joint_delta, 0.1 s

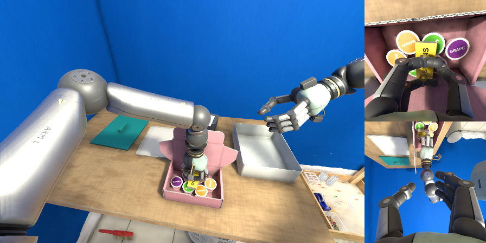R joints 135 52 -130 91 -31 70 -24, 550 -183 365, -13 81 -57, -99 -17 -1, 42, tips 0 -31 145, 23 29 147, 0 29 147, -23 29 147. L joints 107 12 -114 97 -66 13 75, 511 24 67, 0 -2 -100, 16 99 -2, 37, tips 0 28 149, 23 18 116, 0 -27 148, -23 19 115. Torso joints 733. Base. Camera 143 13 616, 80 13 -59, 17 -99 0

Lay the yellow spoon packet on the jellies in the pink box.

R500500500500500500500501t500500500i500500500m500500500r500500500 L493500498499504493499485t500497499i500500500m500504499r500500500 B500500500
